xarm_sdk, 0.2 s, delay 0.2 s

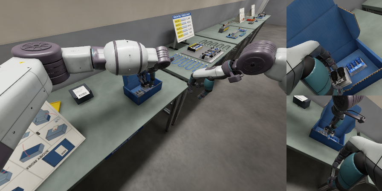R 604 -268 210, -1 0 -100, 80 60 -1, 16, tips 21 33 153, 23 83 155, 9 55 93. L 796 -25 129, -1 0 -100, -75 -66 0, 46, tips 21 -20 153, 30 -86 154, 6 -87 154. Base. Camera 203 -1 585, 72 0 -70, 0 -100 0
right.set_servo_cartesian([603.7, -268.5, 209.5, -179.4, -0.2, 127.1])
right.set_gripper_position(112)
right.move_thumb(21.4, 32.8, 153.5)
right.move_index(23.0, 83.1, 154.9)
right.move_middle(8.7, 54.6, 93.1)
left.set_servo_cartesian([796.0, -24.9, 128.8, 179.7, 0.2, -48.5])
left.set_gripper_position(329)
left.move_thumb(21.0, -20.2, 153.2)
left.move_index(30.1, -85.9, 154.5)
left.move_middle(5.5, -87.5, 154.3)
base.move(0.0, 0.0, 0.0)

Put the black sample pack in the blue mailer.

right.set_servo_cartesian([603.8, -267.8, 210.2, -179.5, -0.2, 127.1])
right.set_gripper_position(111)
right.move_thumb(21.5, 32.9, 153.5)
right.move_index(22.8, 82.9, 155.2)
right.move_middle(8.7, 54.4, 92.5)
left.set_servo_cartesian([870.3, -36.8, 108.4, 180.1, 0.0, -46.0])
left.set_gripper_position(222)
left.move_thumb(20.9, -29.2, 152.2)
left.move_index(29.8, -80.1, 153.4)
left.move_middle(5.6, -84.7, 153.5)
base.move(0.1, 0.0, 0.0)
